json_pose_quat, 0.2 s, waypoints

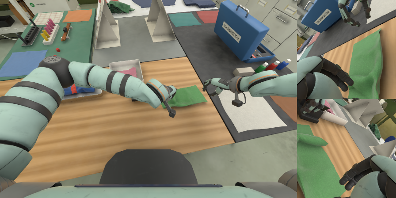R 442 -293 903, 9 6 -99, 80 59 11, 23, tips 13 22 104, 17 57 106, 3 57 105. L 401 -96 901, 7 -5 -100, -78 62 -8, 23, tips 13 -22 104, 18 -57 105, 3 -57 105. Base. Head 0 52. Camera 133 -2 1350, 51 0 -86, 0 -100 0
{"right": {"position": [0.442, -0.293, 0.903], "rotation": [0.026, 0.449, 0.892, 0.046], "gripper": 0.023, "thumb": [0.013, 0.022, 0.104], "index": [0.017, 0.057, 0.106], "middle": [0.003, 0.057, 0.105]}, "left": {"position": [0.401, -0.096, 0.901], "rotation": [0.018, -0.435, 0.900, -0.038], "gripper": 0.023, "thumb": [0.013, -0.022, 0.104], "index": [0.018, -0.057, 0.105], "middle": [0.003, -0.057, 0.105]}, "base": [0.000, 0.000, 0.000], "head": [-0.001, 0.900]}

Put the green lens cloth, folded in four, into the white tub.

{"right": {"position": [0.446, -0.286, 0.901], "rotation": [0.014, 0.458, 0.888, 0.050], "thumb": [0.012, 0.021, 0.105], "middle": [0.004, 0.057, 0.105]}, "left": {"position": [0.403, -0.093, 0.906], "rotation": [0.015, -0.423, 0.906, -0.032], "thumb": [0.013, -0.021, 0.105], "index": [0.018, -0.057, 0.106], "middle": [0.004, -0.056, 0.105]}}
